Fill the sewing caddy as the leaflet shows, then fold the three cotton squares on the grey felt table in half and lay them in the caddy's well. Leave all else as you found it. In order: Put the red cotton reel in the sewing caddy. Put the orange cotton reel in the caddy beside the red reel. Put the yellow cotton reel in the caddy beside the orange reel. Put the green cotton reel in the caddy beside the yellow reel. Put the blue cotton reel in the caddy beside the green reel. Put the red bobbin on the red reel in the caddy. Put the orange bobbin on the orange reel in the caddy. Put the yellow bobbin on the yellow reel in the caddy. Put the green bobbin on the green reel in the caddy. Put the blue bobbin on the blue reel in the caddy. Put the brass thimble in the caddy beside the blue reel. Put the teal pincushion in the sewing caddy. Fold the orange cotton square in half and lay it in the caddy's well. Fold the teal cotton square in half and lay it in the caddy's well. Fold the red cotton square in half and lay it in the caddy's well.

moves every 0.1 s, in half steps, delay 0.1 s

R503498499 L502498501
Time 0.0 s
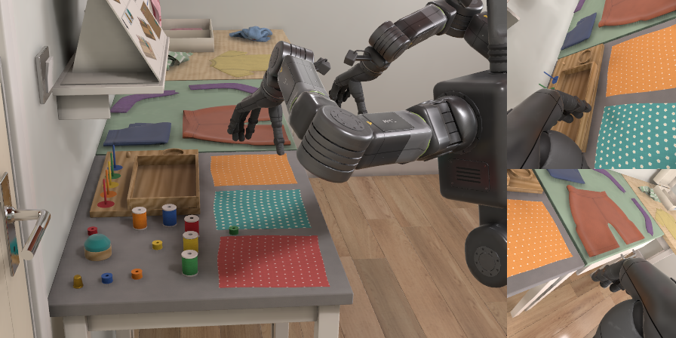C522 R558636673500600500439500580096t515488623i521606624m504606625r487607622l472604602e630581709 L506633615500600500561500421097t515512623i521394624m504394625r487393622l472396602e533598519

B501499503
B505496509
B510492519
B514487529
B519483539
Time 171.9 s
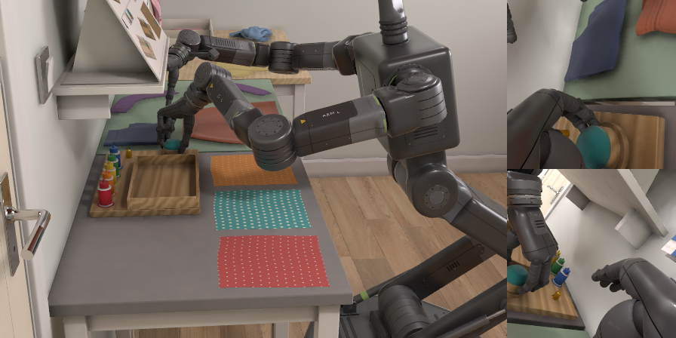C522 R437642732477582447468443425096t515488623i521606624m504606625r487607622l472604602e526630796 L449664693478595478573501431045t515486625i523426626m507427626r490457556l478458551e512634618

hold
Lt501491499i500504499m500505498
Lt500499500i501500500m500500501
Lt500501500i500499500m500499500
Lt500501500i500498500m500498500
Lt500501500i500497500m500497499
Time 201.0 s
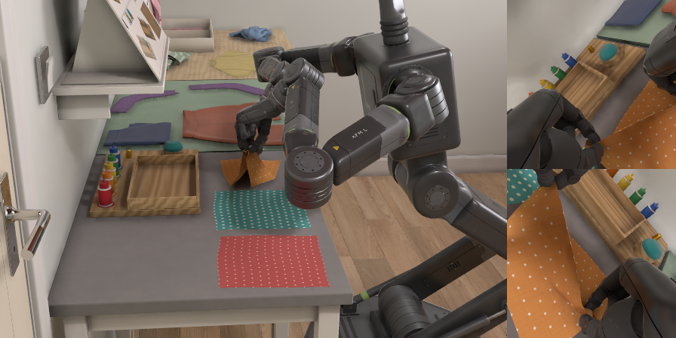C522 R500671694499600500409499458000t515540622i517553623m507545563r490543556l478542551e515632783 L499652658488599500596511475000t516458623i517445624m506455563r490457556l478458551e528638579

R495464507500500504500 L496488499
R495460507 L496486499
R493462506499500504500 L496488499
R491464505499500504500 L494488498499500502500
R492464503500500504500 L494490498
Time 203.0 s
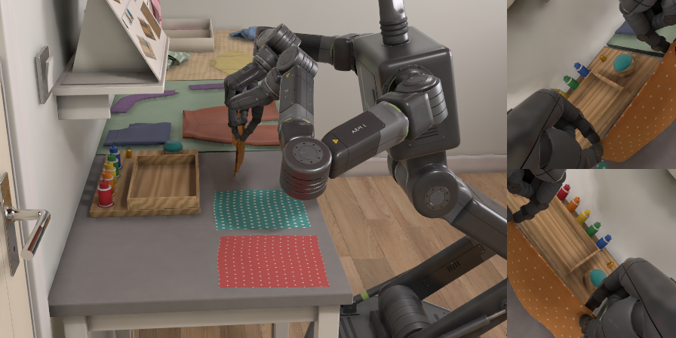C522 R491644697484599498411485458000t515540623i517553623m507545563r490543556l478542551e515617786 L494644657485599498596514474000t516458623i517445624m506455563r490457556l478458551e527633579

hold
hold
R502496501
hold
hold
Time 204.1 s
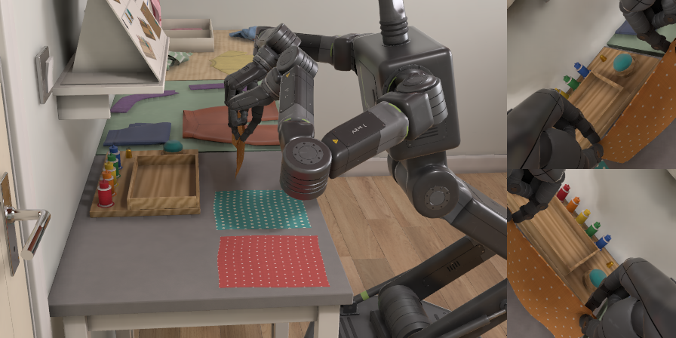C522 R491644697484599498410485458000t515540623i517553623m507545563r490543556l478542551e515617786 L494644657485599498596514474000t515459623i517445624m506455563r490457556l478458551e527633579

hold
hold
hold
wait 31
R497490490 L499488491
R495480481 L495478481
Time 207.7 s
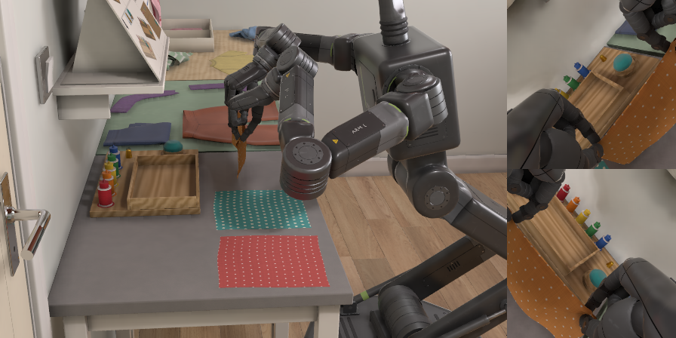C522 R491644697484599498410485458000t515540623i517553623m507545563r490543556l478542551e515617786 L494644657485599498596514474000t515459623i517446624m506455563r490457556l478458551e527633579

R490470470502500501500 L490470470
R487468463 L487468463502502501500
R482472459 L483474457
R479480455 L482482454
R478486453 L480488453
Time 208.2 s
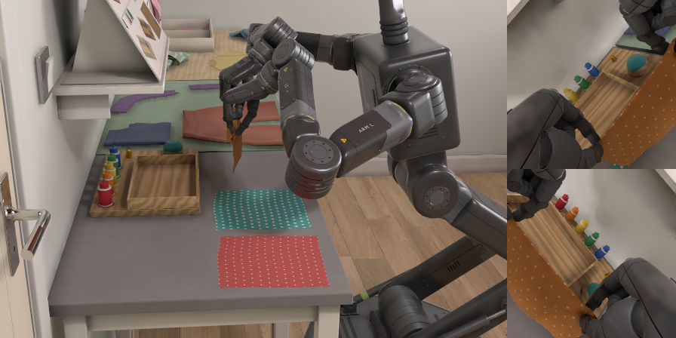C522 R487638689484599499410485458000t515540623i517553623m507545563r490543556l478542551e509613777 L491638649485599499595515473000t515459623i517446624m506455563r490457556l478458551e531630573

R478490453501500498500 L478490453
R478492453 L476492452
R476492452e483490457 L474492451501500498500
R473494455 L472494457
R469496460498500499500 L469496460
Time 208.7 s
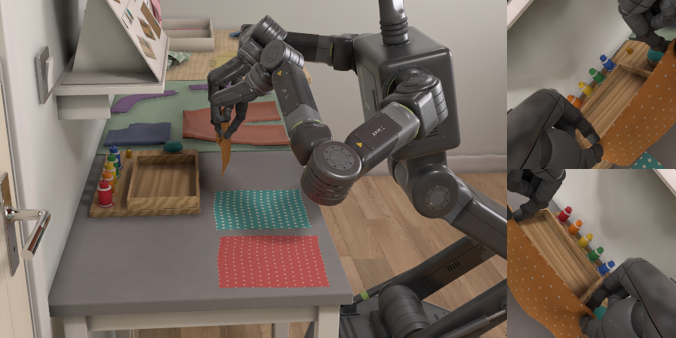C522 R481636677486599500410487458000t515540623i517553623m507545563r490543556l478542551e503611764 L484636637485599499595514473000t515459623i517446624m506455563r490457556l478458551e538630566

R463500464 L463500464498500499500
R459502469499500497500 L457502466
R456506474 L456506474501500498500
R456510481501500498500 L458510481501500498500
R459522490 L461520491501500498500
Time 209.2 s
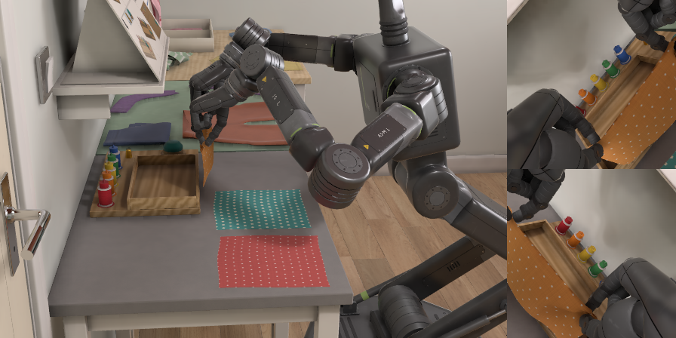C522 R471636667488599499410489458000t515540623i517553623m507545563r490543556l478542551e501611755 L474637627487599499596512473000t515459623i517446624m506455563r490457556l478458551e541630563

R463532496499500497500 L463532496499498497500
R466538499 L466538499499498497500e492510510
R466538499499500497500 L466538499499500497500
R468534498499500497500 L468534498501500496500
R472530500500500496500e498510493 L472530500501500496500
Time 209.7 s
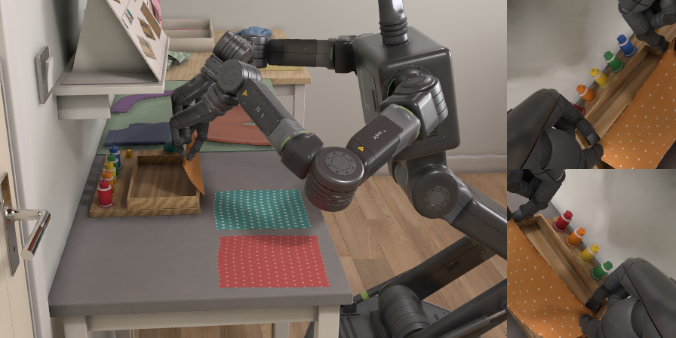C522 R460645665490600500410491458000t515540623i517553623m507545563r490543556l478542551e500616753 L464645625490600499596509474000t515459623i517446624m506455563r490457556l478458551e539633566

R478522500 L478522500
R485514500 L485514500
R493508502500500500500 L493506502500500500500
hold
hold
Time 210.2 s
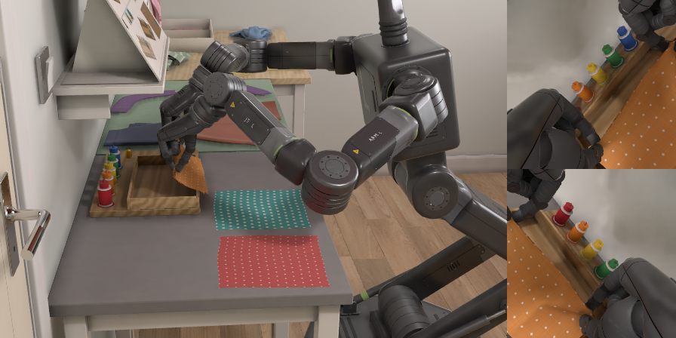C522 R455651665493600500410493458000t515540623i517553623m507545563r490543556l478542551e500618752 L458651625492600500596507474000t515459623i517446624m506455563r490457556l478458551e537635568

hold
hold
hold
R503496503 L501496503
hold
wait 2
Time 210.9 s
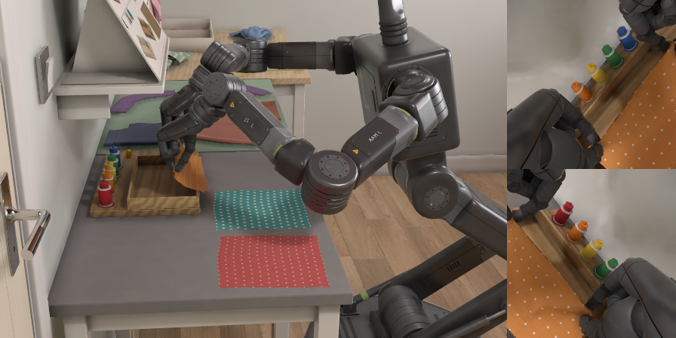C522 R455651665493600500410493458000t515540623i517553623m507545563r490543556l478542551e500618752 L458651625492600500596507474000t515459623i517446624m506455563r490457556l478458551e537635568

hold
R494502500 L496502500499500497500
R486508499499500497500 L487508499
R477516498500500496500 L477514498499500497500
R471518497500502496500 L471518497499500497500
R469520496 L468518498500500496500
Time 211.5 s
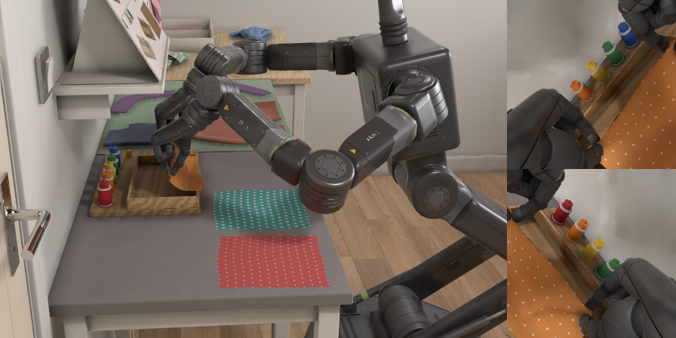C522 R451653665495600500409495458000t515540623i517553623m507545563r490543556l478542551e500619751 L455653624494600500596505474000t515458623i517446624m506455563r490457556l478458551e536635569

R469520496499500497500 L469518496
R468520498500500496500 L471518497499500497500
R468518498500500496500 L469520496500500496500
R469518496 L468518498
R468518498499500497500 L469518496501500496500
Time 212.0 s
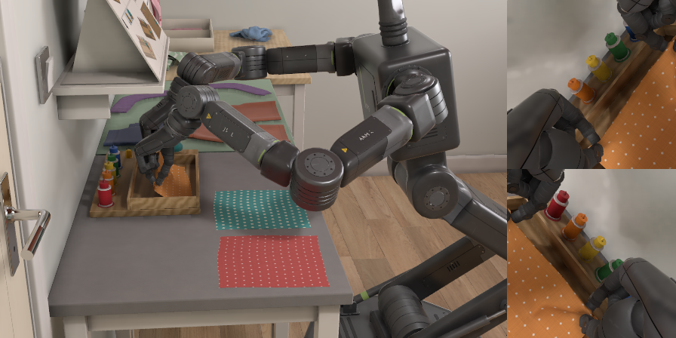C522 R443659663499600500409499458000t515540623i517553623m507545563r490543556l478542551e499622746 L446659623499600500596501474000t515458623i517446624m506455563r490457556l478458551e532636574

R473518498500500496500 L473518498
R479518498 L477516499499500497500
R485514500501500498500 L485514500499500497500
R490510503501500498500 L491510501
R496504500 L497506501
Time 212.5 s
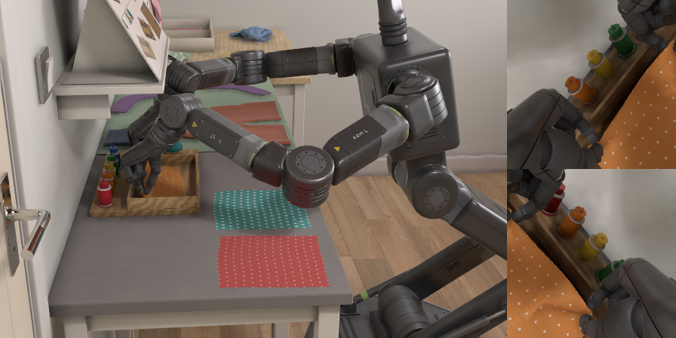C522 R437664663502600500409502458000t515540623i517553623m507545563r490543556l478542551e499624741 L440664623502600500596498474000t515458623i517445624m506455563r490457556l478458551e528637579

hold
hold
R503498503
hold
hold
R506496502 L504494501501498498500
